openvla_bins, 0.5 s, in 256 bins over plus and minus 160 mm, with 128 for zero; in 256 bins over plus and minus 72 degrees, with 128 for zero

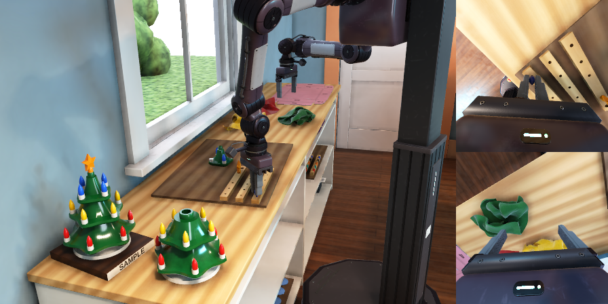R 270 -274 2010, 4 94 35, -64 30 -71, 110. L 87 115 1328, 5 93 36, -47 -30 83, 12. Base. Camera 626, -4 -94 -35

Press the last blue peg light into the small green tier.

128 128 128 128 128 128 255 97 86 180 127 128 128 0 128 128 128
